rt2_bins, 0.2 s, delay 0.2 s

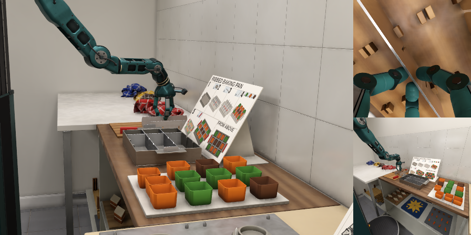R 556 276 59, 0 0 -100, -73 -69 0, 13, tips 0 -14 153, 13 8 153, -13 7 153. Base. Camera 498 -1560 424, 6 98 -20, 100 -6 2

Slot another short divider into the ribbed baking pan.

0 128 128 128 128 128 128 255 128 131 128 129 129 128 130 127 127 128 128 128
